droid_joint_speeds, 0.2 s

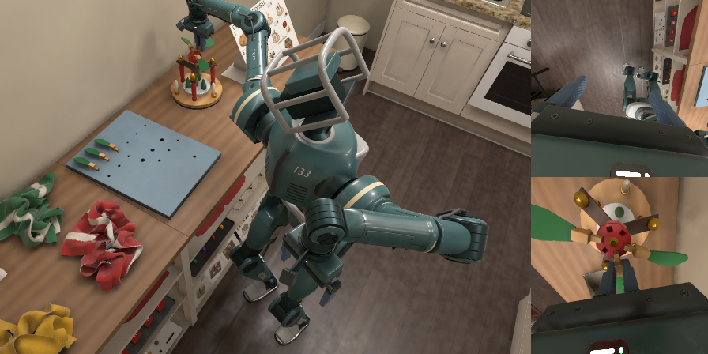R joints 60 133 -90 58 -63 83 -97, -83 -767 210, -4 -1 -100, 34 -94 0, 13. L joints -5 133 38 99 -41 105 -147, 333 303 449, 0 0 -100, 0 -100 0, 110. Torso joints 431. Base. Camera 674 512 1232, -43 -46 -78, -79 61 8

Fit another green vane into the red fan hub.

[0.00, 0.00, 0.00, 0.00, 0.00, 0.00, 0.00, 1.00, 0.00, 0.00, 0.00, 0.00, 0.00, 0.00, 0.00, 0.00, 0.000, 0.000, 0.000, 0.00]
